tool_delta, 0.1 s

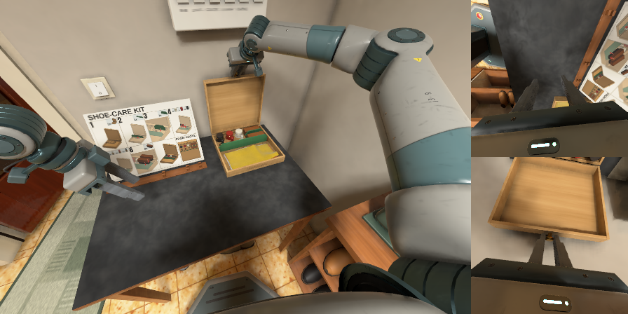R 1 252 783, -26 65 72, -94 0 -34, 21. L -296 399 259, 29 94 20, -57 0 82, 60. Head -11 46. Camera 598, 0 72 69, 100 0 0

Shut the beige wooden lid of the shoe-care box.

R510500488500500500491 E500500
